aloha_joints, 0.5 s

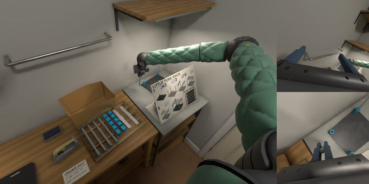R joints 84 50 -105 92 63 -56 61, 899 -349 177, 40 -5 -92, -13 -99 0, 11. L joints 58 92 -43 143 35 -32 -110, 620 332 680, 91 -40 -7, -39 -92 6, 110. Torso joints 848. Base. Head -22 45. Camera 137 -29 810, 65 -26 -71, -37 -93 0
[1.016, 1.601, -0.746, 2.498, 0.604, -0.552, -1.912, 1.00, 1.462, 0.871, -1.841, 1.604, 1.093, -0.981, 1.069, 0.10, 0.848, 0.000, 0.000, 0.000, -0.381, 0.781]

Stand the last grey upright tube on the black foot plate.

[1.015, 1.603, -0.747, 2.499, 0.601, -0.550, -1.908, 1.00, 1.444, 0.848, -1.827, 1.411, 1.183, -0.911, 0.897, 0.00, 0.849, 0.000, 0.000, 0.000, -0.379, 0.780]
